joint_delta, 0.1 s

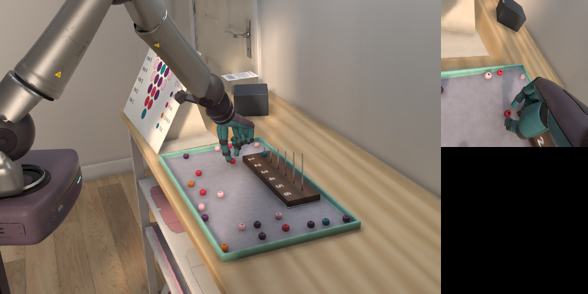R joints -23 43 17 100 45 6 -70, 469 373 33, 0 0 -100, 51 86 0, 11, tips 15 28 124, 15 66 125, 7 43 74, -10 40 66, -21 39 60. Torso joints 690. Camera 521 -921 598, -6 92 -39, 100 4 -5

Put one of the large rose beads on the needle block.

R514518520499496482489501t500501500i500500500m500500500r500500499l500500500
